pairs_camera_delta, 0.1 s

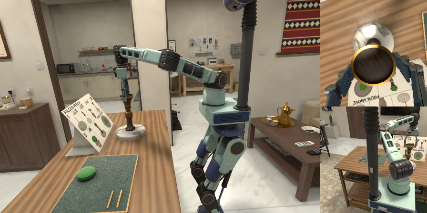R -215 -62 1104, 6 95 30, 0 30 -95, 89. Camera 525, -6 -95 -30

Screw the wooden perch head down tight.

position x=+1 y=-1 z=+0 rotation rx=+0.0 ry=-0.3 rz=-0.2 grip=-6
